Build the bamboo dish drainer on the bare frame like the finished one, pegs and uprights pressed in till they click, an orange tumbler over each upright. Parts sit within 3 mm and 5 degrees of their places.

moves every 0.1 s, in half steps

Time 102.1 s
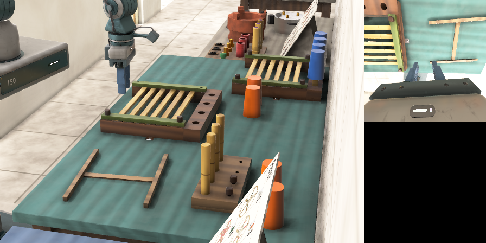C524 R458648634500600500485500401036e407526664

B534500493
B544500491
B552499489
B558499488
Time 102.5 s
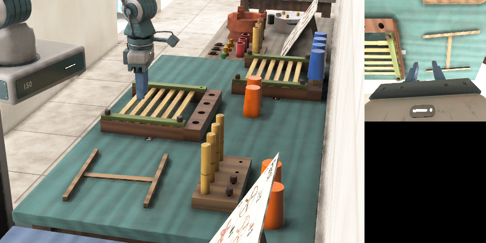C524 R473649623500600500483500401036e422526654

B563499488
B566499489
B565499488
B563499488
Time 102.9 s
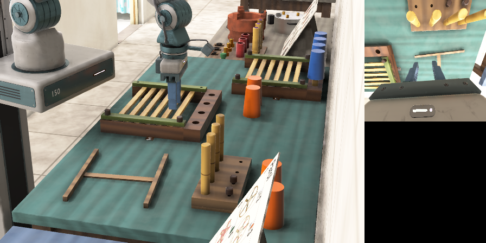C524 R492649607500600501480501402036e445526638

B558499489
B552500491
B543500493
B534500493
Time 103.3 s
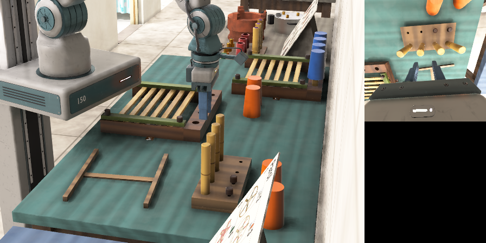C524 R511649591500600501477501403036e463526624

B523500494
B511500498
hold
hold
